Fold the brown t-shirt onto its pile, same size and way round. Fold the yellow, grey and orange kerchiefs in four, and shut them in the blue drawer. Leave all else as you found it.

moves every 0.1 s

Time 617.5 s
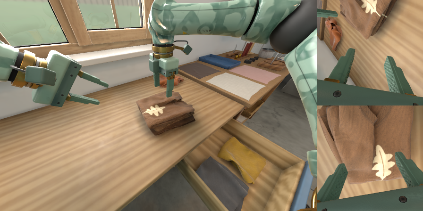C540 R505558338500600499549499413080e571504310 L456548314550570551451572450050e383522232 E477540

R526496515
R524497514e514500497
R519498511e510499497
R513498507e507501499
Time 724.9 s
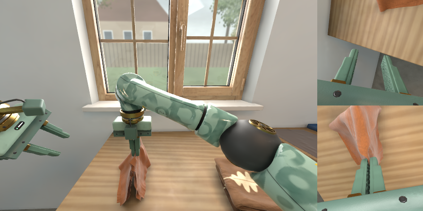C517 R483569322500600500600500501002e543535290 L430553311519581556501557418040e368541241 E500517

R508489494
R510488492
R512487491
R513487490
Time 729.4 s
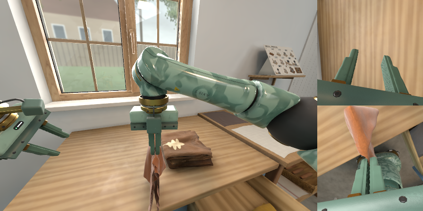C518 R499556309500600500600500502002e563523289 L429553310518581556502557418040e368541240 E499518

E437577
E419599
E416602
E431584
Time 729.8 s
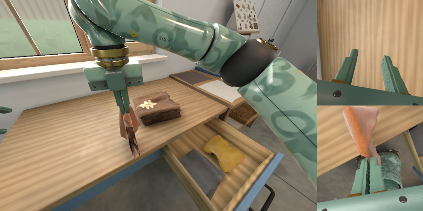C538 R474547306500600500595500530002e542514306 L407544287501581559526557422040e369531202 E483538

E457553
hold
hold
hold
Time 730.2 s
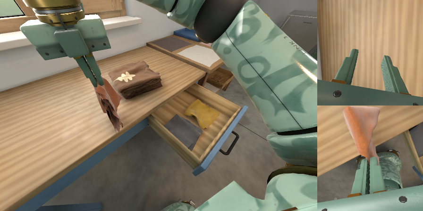C548 R462542303500600500590500544002e529509313 L399539274493581558537557426040e373527185 E474548

hold
hold
hold
hold
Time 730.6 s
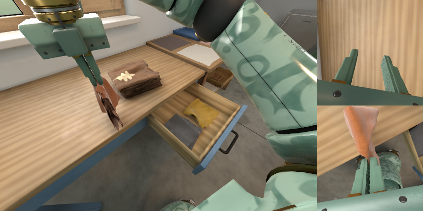C549 R462542303500600500590500544002e529509313 L399539274493581558537557426040e373527185 E474549

hold
hold
hold
hold
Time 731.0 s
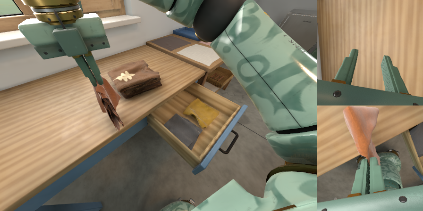C549 R462542303500600500590500544002e529509313 L399539274493581558537557426040e373527185 E474549

hold
hold
hold
hold
R502499496500499501500
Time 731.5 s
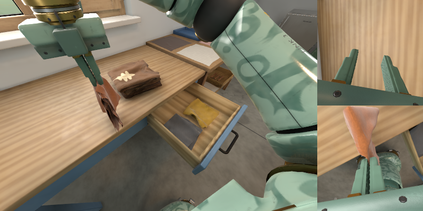C549 R462542303500600500590500544002e529509313 L399539274493581558537557426040e373527185 E474549

R504500492499499501500
R506500488498498502500
R508500485498497503500
R510501482497496503500
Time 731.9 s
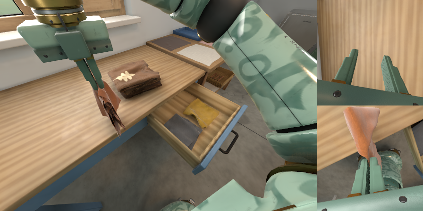C549 R464542299498600499589503546002e532510314 L399539274493581558537557426040e373527185 E474549

R512501480497496503500
R512502480497495504500
R512502481496495504500
R512503483496495504500
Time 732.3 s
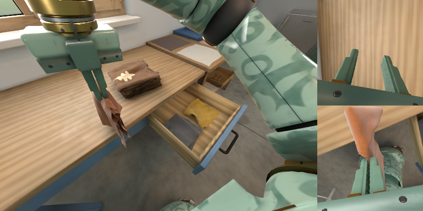C549 R469543291492599494584510553002e536513317 L399539274493581558537557426040e373527185 E474549

R512503484497495503500
R512503484497496503500
R511503485496496504500
R511504486496496504500
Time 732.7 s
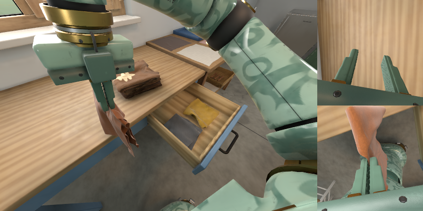C549 R474545284487598489580517557002e540517320 L399539274493581558537557426040e373527185 E474549

R511505487496496504500
R512506488497497505500
R514508490496498505500
R516510492496498505500
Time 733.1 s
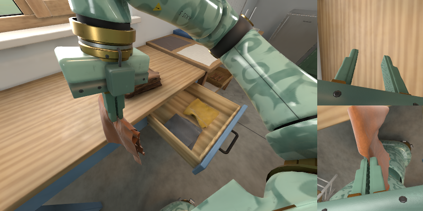C549 R478548279481597483576526560002e545523322 L399539274493581558537557426040e373527185 E474549

R517512493496498505500
R518513495496498505500
R518514496496498505500
R517514498496498505500e520529502
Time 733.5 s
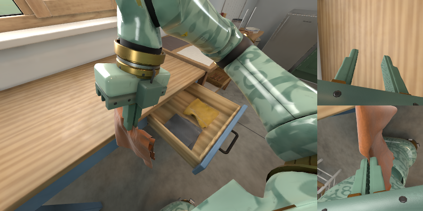C549 R486553277474594477572535560002e554533324 L399539274493581558537557426040e373527185 E474549

R516515499496498505500
R514515501496498504500
R513514502496498504500
R510514504497499504500
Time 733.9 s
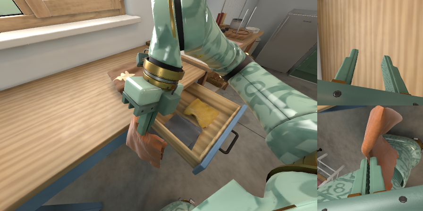C549 R492560277469591471568542560002e563545324 L399539274493581558537557426040e373527185 E474549

R509515505497499504500
R509515505497500503500
R509516505497500503500
R508516506498500503500
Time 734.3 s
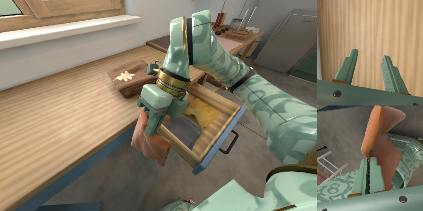C549 R495565280465588468566548558002e571555321 L399539274493581558537557426040e373527185 E474549

R508517506498500503500
R509517506498500504500
R509517506497500504500
R509516507497500503500
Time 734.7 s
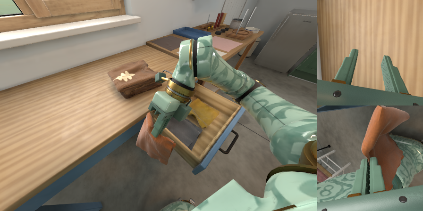C549 R499574283460585465563553557002e581564316 L399539274493581558537557426040e373527185 E474549

R509516507497500503500
R509516507497500503500
R510515508498500503500
R510513508498500503500
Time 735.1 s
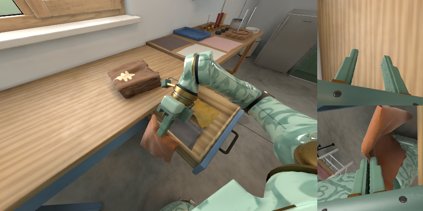C549 R503580286457582461561558555002e589571310 L399539274493581558537557426040e373527185 E474549

R510512508498500503500
R511511510498500502500
R512510511499500502500
R513509511499500502500e515504487
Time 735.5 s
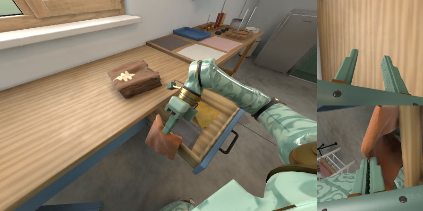C549 R508586290454579459558562553002e597573304 L399539274493581558537557426040e373527185 E474549

R514509512e515503487
R514508512499499501500
R514508512499499501500
R514510512499500501500
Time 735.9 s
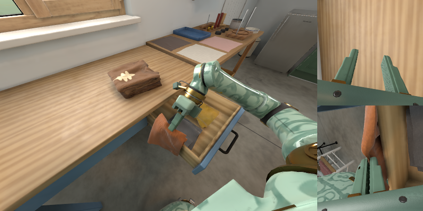C549 R513589295453578458557563553002e603574299 L399539274493581558537557426040e373527185 E474549

R513511511499500501500
R512512510
R511513509
R510515509
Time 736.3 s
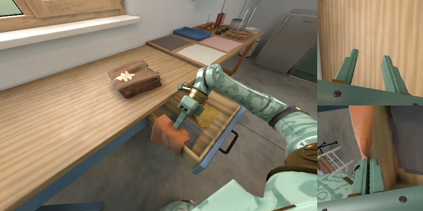C549 R519595300452577457556564553002e608574295 L399539274493581558537557426040e373527185 E474549

R510516508
R510516508
R510515509
R511514510500500501500
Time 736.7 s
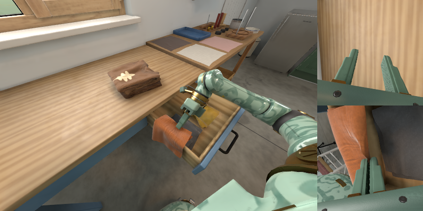C549 R522601303453577457556564553002e610575292 L399539274493581558537557426040e373527185 E474549

R512513510
R513511511
R513510511
R512509511
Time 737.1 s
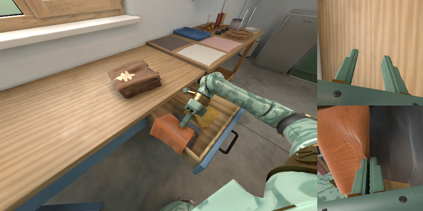C549 R528607309452576457555565553002e612575290 L399539274493581558537557426040e373527185 E474549

R511507509
R508505507
R506503505
hold
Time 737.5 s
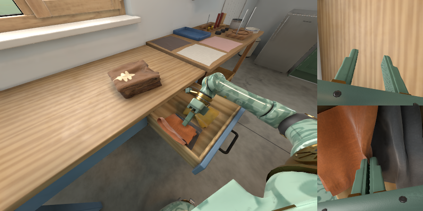C549 R532609312452576457555565553002e613575289 L399539274493581558537557426040e373527185 E474549

hold
R500499500
hold
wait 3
R501500500
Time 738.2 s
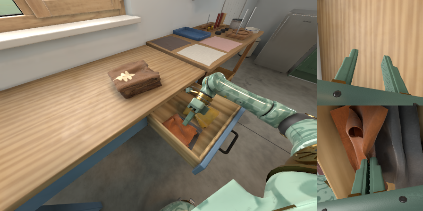C549 R532609312452576457555564553002e613575289 L399539274493581558537557426040e373527185 E474549

R503500502
R505500504
R506500505500501500500
R508501507
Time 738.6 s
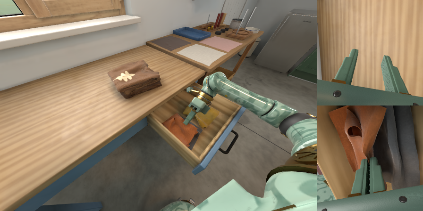C549 R534609314452576457555565552002e613574289 L399539274493581558537557426040e373527185 E474549

R509502508
R509502507
R509502507
R508503506
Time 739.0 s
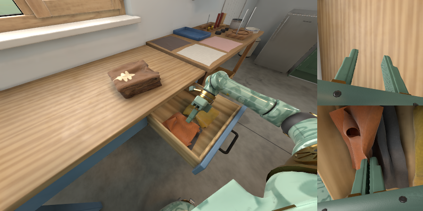C549 R537610317452576457556565552002e614573289 L399539274493581558537557426040e373527185 E474549

R507503506
R505503504
R503502503
R502501501
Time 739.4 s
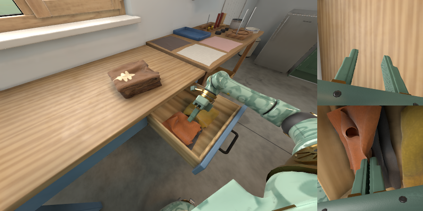C549 R540612319452576457556564552002e614573289 L399539274493581558537557426040e373527185 E474549

hold
hold
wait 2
R499497499
R497495498
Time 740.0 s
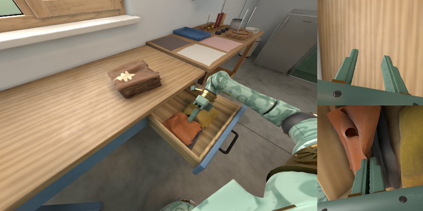C549 R540611319452576457556564552002e614573289 L399539274493581558537557426040e373527185 E474549

R496493496
R495492495
R494490494
R493488493
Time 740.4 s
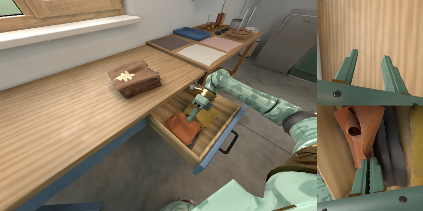C549 R538609318452577457556564552002e614572289 L399539274493581558537557426040e373527185 E474549

R493487492500499500500
R493487492
R492488493
R492488493
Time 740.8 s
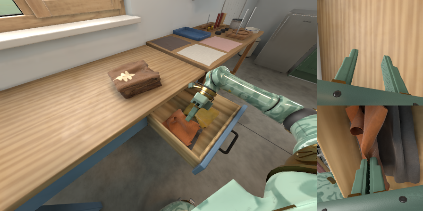C549 R534603314452577457556564553002e614570291 L399539274493581558537557426040e373527185 E474549

R492488493
R493488493500500500500
R493488493
R493488492501500499500
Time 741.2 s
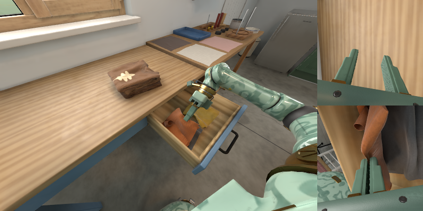C549 R532599312453577457556564553002e614569292 L399539274493581558537557426040e373527185 E474549

R492488492
R492488493501500499500
R493488493
R493489492500500499500
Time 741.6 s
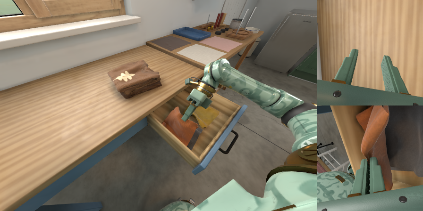C549 R528594308454578458557562554002e613568294 L399539274493581558537557426040e373527185 E474549

R494490493500500499500
R494491494501500499500
R495493496
R497494497
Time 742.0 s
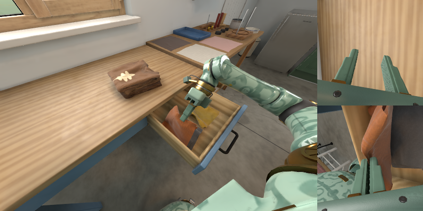C549 R525591306455579459558561554002e611567296 L399539274493581558537557426040e373527185 E474549

hold
R500499499
hold
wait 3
R501500500
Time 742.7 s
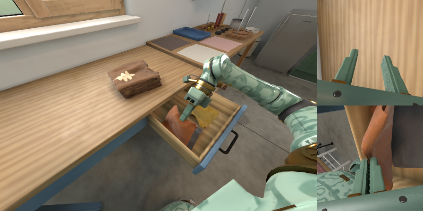C549 R525590306455579459558561554002e611567297 L399539274493581558537557426040e373527185 E474549

R503502502
R505504503e501504497
R506506504e502504495
R506507506499500501500
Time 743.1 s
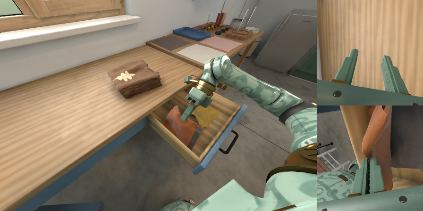C549 R527591307455579459558561554002e612568295 L399539274493581558537556426040e373527185 E474549

R508508507
R508510506499500501500
R508510506
R508509506500500501500
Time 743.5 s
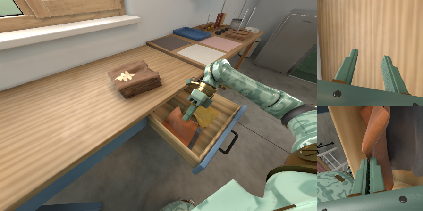C549 R529595310454578458557563553002e613568293 L398539274493581558537557426040e373527185 E474549

R508509507500500501500
R508509507499500501500
R507509506499500501500
R507509506
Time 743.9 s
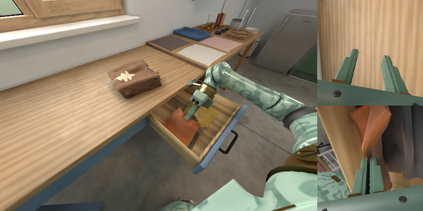C549 R533600313453577457556564553002e614569292 L398539274493581558537557426040e373527185 E474549

R508510506
R508510506
R507510506
R507511506
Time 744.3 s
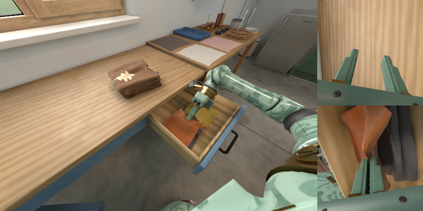C549 R536603315453577457556564553002e614571290 L398539274493581558537557426040e373527185 E474549

R507511506
R507510506
R507510506
R506510505
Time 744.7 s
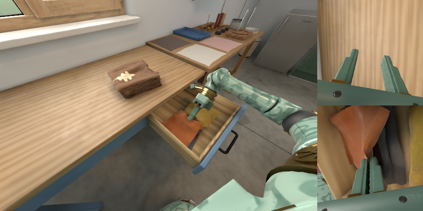C549 R539608318453577457556564553002e614572290 L398539274493581558537557426040e373527185 E474549

R505509504
R504506503
R503504502
hold
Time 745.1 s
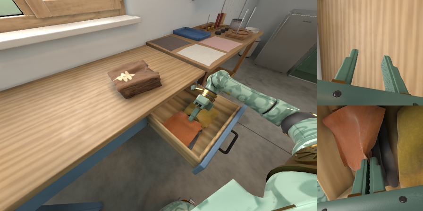C549 R541612320453577457556564553002e614573289 L398539274493581558537557426040e373527185 E474549

hold
R500499500
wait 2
R501500500
R502500501500501501500
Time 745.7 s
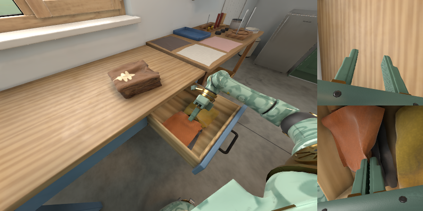C549 R541612320453577457556564553002e614573289 L398539274493581558537557426040e373527185 E474549

R502501502
R502501502499500501500
R502501502
R502500501
